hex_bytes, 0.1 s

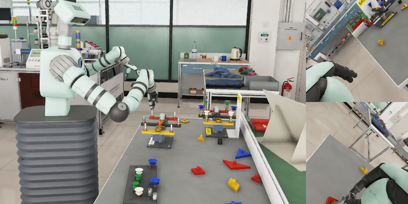R 2 423 1688, 0 100 2, 47 -1 88, 3, tips 14 28 105, 15 50 106, 6 38 53. L -130 344 2097, 0 100 0, -100 0 4, 81, tips 13 10 103, 18 -89 104, 3 -90 105. Base. Camera 1382, 0 23 97, 100 -1 0

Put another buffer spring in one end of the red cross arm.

8037FF81A800800800FFF800800800800800800800800800800800800800800800000800800800800800800800800800800800800
